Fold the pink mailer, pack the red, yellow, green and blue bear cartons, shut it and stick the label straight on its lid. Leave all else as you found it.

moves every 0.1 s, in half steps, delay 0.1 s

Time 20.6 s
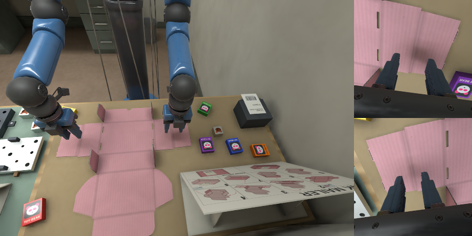C555 R415643321506600501599494513038e400573397 L511644333494600499599506513054e505573411

R457514509500500500535 L538512521
L510502508
L500500500
hold
R500508500 L499508498
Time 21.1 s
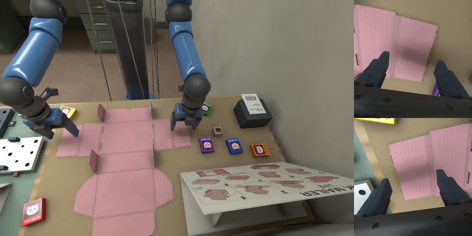C555 R407646322507600501599493513080e398574400 L518646337493600499599507513081e507574415

R502528503 L500528500
R502542503 L498542501
R502540503 L498540501
R504528502 L496528500
R508514502 L493512500
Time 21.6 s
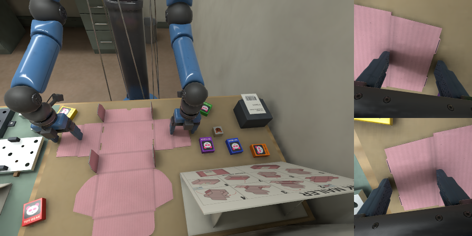C555 R407655323507600501599493513080e398574399 L518655337493600499599507513080e507574413

R512504500 L488506500
R513504502 L483506499
R510502501 L485502498
L487498498
L493490500
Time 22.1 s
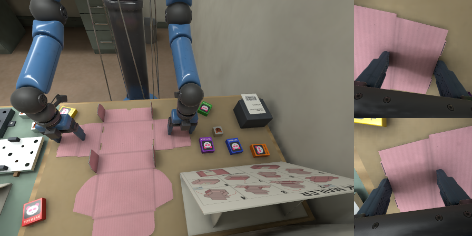C555 R409655323505600501599495513081e399574399 L515655336494600499599506513081e507574412

L496482500499502503500
L493474500
L487466498
L479458496500500504500
L470454497500500512500
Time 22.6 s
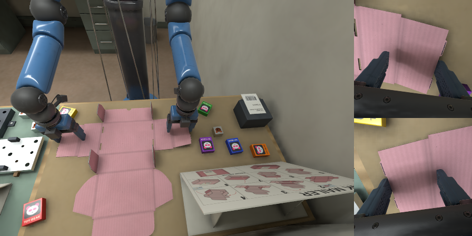C555 R409655323505600501599495513081e399574399 L514648336494600499599506512082e506574414

L462454495497500523500
L455458494496500533500
L448464494496500537500
L445474493496502540500
L446486495496502540500
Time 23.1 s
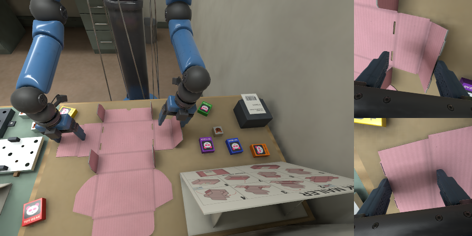C555 R409655323506600501599494513081e399574399 L504636335471596496595529512081e506574415

L450500495494500541500
L466512497497500530470
L491530501503500501500
L513534499503500477460
L530534503504500467460
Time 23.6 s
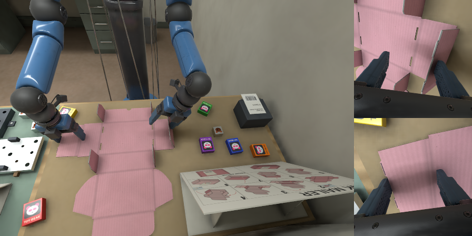C555 R409655323506600501599494513081e399574399 L496638334457590495589544512074e507574415

L538530505505500465460
L541524506505500465460
L538518505505500465462
L530510503506500464500
L522504501505500469500
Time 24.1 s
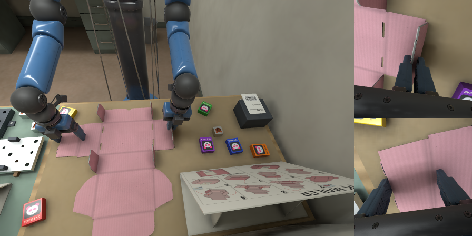C555 R409655323506600501599494513081e399574399 L507644336489599499599511513007e506574415

L504506500501502486500
R504502500
R507502500
R507500500
R507494500
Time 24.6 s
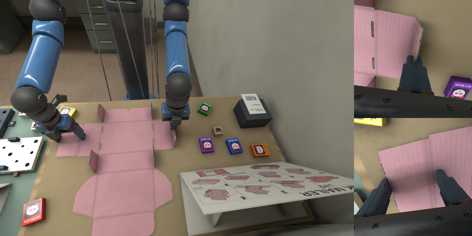C555 R409655323506600501599494513081e399574399 L508644336500600500599500513002e505574414

R507488500
R507482500 L500506500500500500500
R509474499
R514466501
R523460503501500495500
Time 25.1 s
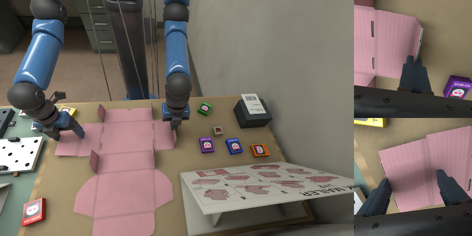C555 R410650323506600501599494513081e399574400 L509644336501600500599499513002e505574414

R531456505502500487500
R538454505504500479500
R545456506505500469500
R552464506505500462500
R553474508505500462500
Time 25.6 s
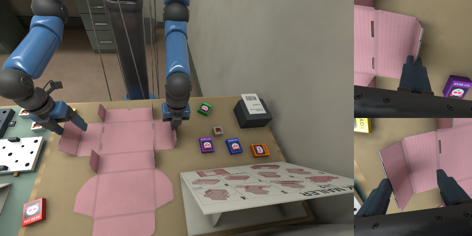C555 R418638325522597503597478512081e398574402 L509644335501600500599499513002e505574414

R552486506505500462500
R548498506506498459500
R535510505503500470470
R509528499500500500500
R486534497497500523460
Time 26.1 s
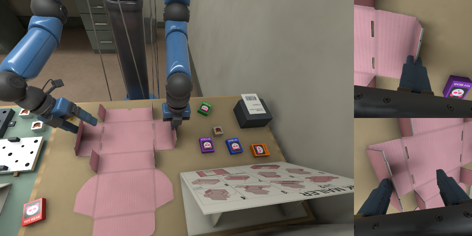C555 R429636326547588506587452511080e398574401 L509644336500600500599500513002e505574414

R471532494496500533460
R462530495495500535460
R461526493495500535460
R464518494495500535460
R469508495494500536460
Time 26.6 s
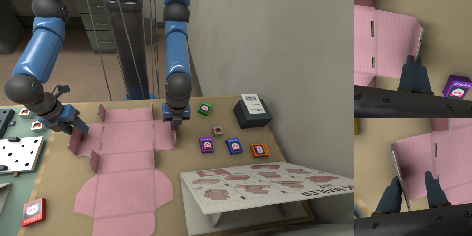C555 R420644325517598503598482512040e399574401 L509644335501600500599499513002e505574414

R479502496495500531460
R492500498498500515500
hold
R499500498
hold
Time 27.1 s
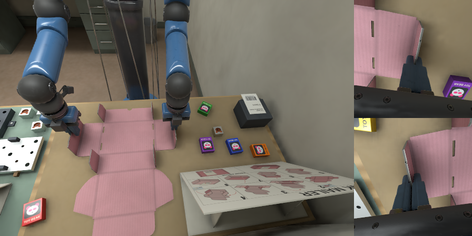C555 R416645324500600500599500513007e400574401 L509644335501600500599499513002e505574414

hold
R506472499 L493476500
R514446501 L486448499
R524438505 L476438498
R534442506 L466442497
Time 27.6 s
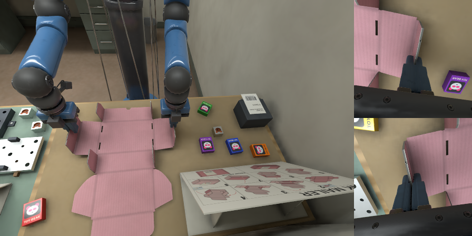C555 R418637324499600500599501513007e400574402 L507637335501600500599499513002e505574415

R545450506 L455450494
R553460508 L448460494
R561472508 L440470494
R560482506 L441480491
R537490504 L462492495
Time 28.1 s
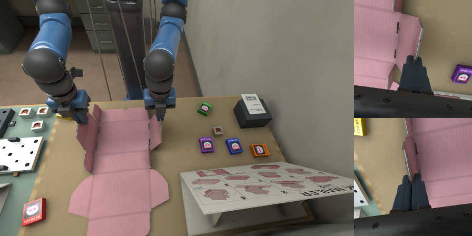C555 R431626326499600500599501513007e402574401 L493626334501600500599499513002e503574413

R507498500 L491498501
R475506496 L526506505
R449514493 L552514509
R442524493500502500500 L559526509
R448536494500502500530 L553534508500502500534
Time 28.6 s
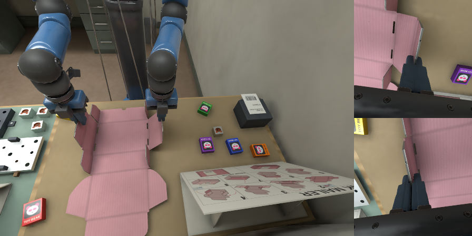C555 R427627325500600500599500513007e402574401 L498627334500600500599500513002e503574413

R470534497 L533524504
hold
hold
hold
R499498503
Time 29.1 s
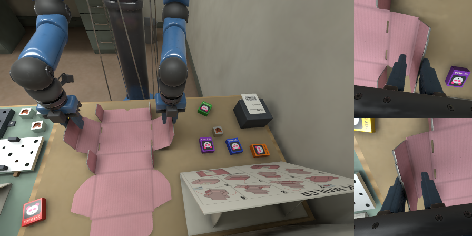C555 R422632325500600500599500513036e401574402 L503632335500600500599500513033e504574415

R498494501 L502494503
R498466489499492503500 L502466511500506500500
R499440475498482504500 L499442522501518502500
R508452467495464503500 L489454532502538503500
R519478465493444504500 L480478540505556504500
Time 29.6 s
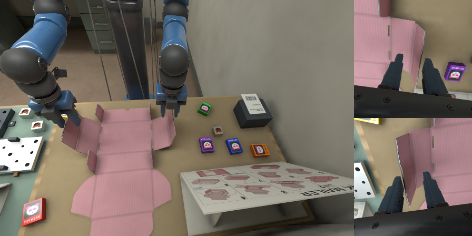C555 R422623321499600498597502523037e401574400 L503623338499600500600501502036e504574417

R526492461491436508500 L472492540505564504500
R528498460491436508500 L471500538505564504500
R526500461491436508500 L471504538505564504500
R529502462490436506514 L470504539504564507514
R529506462491436505500 L468508536504564507500
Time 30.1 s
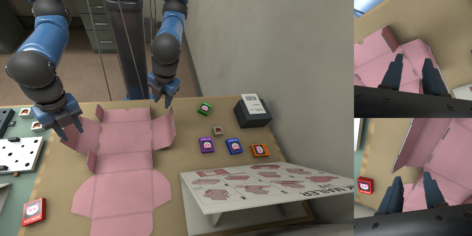C555 R429622310496599488566511574037e405572393 L496622349497600506583506445036e504575424

R528510465492436507500 L468514533503564505500
R527514467491436508500 L469520530505564504500
R525520469490436506500 L469524526505566504500
R525526471490436506500 L467526522503566505500
R523528477491440505500 L469526518503560505500
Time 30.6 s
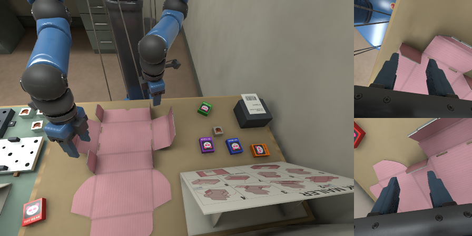C555 R436626301500598479510521597051e407570388 L487627357498599512534512407050e504575428

R516516488495462503500 L483516510502536503500
R505504497 L495506503
L500500500501500502500
hold
hold
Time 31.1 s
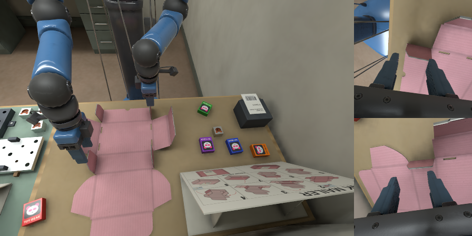C555 R439629298503597476488524596051e408570387 L483630359498599514512514402050e504575429

hold
L498498501
L499498503
hold
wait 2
R494522490500498500500 L498506501507500500500
